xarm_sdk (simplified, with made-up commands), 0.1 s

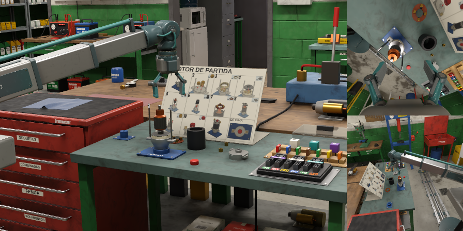R 426 702 1092, 0 0 -100, 62 78 0, 88. Base. Camera 1421 -1046 1480, -48 85 -22, 88 48 -3
arm.set_servo_cartesian([426.3, 702.2, 1092.1, 179.8, -0.1, 141.3])
arm.set_gripper_position(776)
base.move(0.0, 0.0, 0.0)

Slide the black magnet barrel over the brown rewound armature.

arm.set_servo_cartesian([459.2, 752.8, 1054.1, 179.8, -0.1, 143.3])
base.move(-0.2, 0.0, 0.0)
